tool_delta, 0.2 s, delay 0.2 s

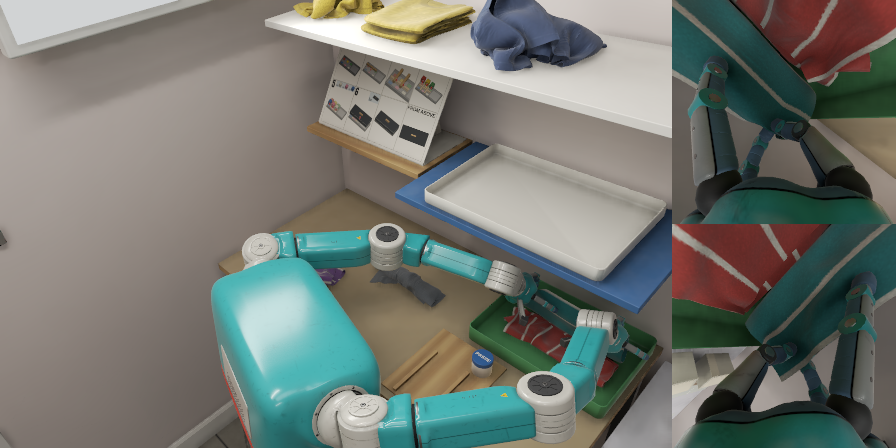R 578 1062 901, 49 74 46, 55 -67 50, 0, tips 0 11 117, 84 0 118, 0 23 121, -75 0 122. L 427 1058 1068, 51 72 47, -59 69 -42, 0, tips 0 -11 117, 76 0 122, 0 -24 121, -75 0 122. Base. Camera 1153, -5 59 80, 100 8 0

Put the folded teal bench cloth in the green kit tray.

R501483508502500500500t500506495i500500500m500483493r500500500 L502518507496500499500t500494495i500500500m500517492r500500500 B500500500
